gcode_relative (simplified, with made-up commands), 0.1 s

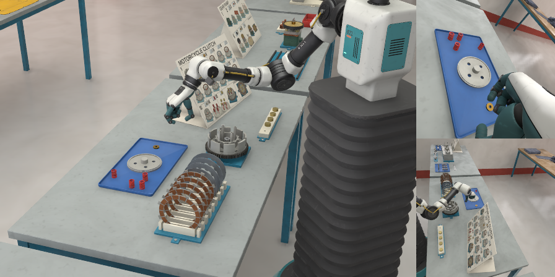R 513 -380 113, 0 9 -100, 100 9 1, 25, tips 16 18 107, 17 73 108, 6 43 74, -10 40 67, -22 39 60. Base. Camera 1212 1390 1054, -37 -80 -47, -91 41 1

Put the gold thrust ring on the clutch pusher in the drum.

G91 G1 X18.1 Y-12.9 Z-10.6 A-1.5 B-0.1 C-4.0 S22.0
M100 (thumb) -0.1 -2.8 1.1
M100 (index) 0.2 0.9 0.8
M100 (middle) 0.0 0.9 0.2
M100 (ring) 0.0 0.0 1.0
M100 (little) 0.0 0.0 1.0
